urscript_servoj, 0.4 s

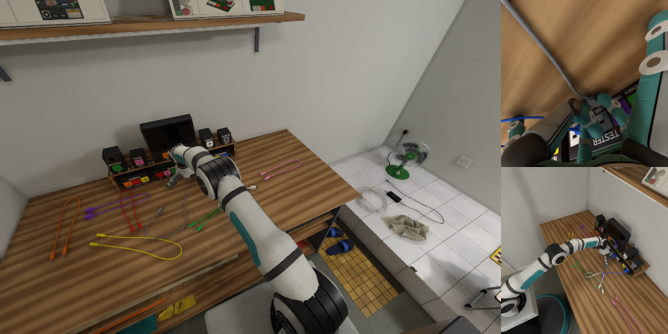R joints -14 67 51 -12 44 31, 843 156 9, 34 -6 -94, 92 -16 35, 40, tips 0 28 100, 112 -37 129, 22 19 144, -14 22 148, -112 -36 129. Torso joints 631. Base. Camera 20 154 783, 67 -30 -68, -41 -91 0
servoj([-0.2403, 1.1660, 0.8905, -0.2023, 0.7685, 0.5350])
rq_move(191)
set_thumb([0.000, 0.028, 0.100])
set_index([0.112, -0.037, 0.129])
set_middle([0.022, 0.019, 0.144])
set_ring([-0.014, 0.022, 0.148])
set_little([-0.112, -0.036, 0.129])
set_torso([0.631])
set_base([0.000, 0.000, 0.0000])

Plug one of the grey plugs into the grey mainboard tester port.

servoj([-0.2268, 1.1608, 0.9013, -0.1491, 0.7462, 0.3805])
rq_move(192)
set_index([0.105, -0.033, 0.133])
set_middle([0.022, 0.019, 0.145])
set_ring([-0.013, 0.022, 0.148])
set_little([-0.112, -0.037, 0.129])
set_base([0.000, 0.000, -0.0001])
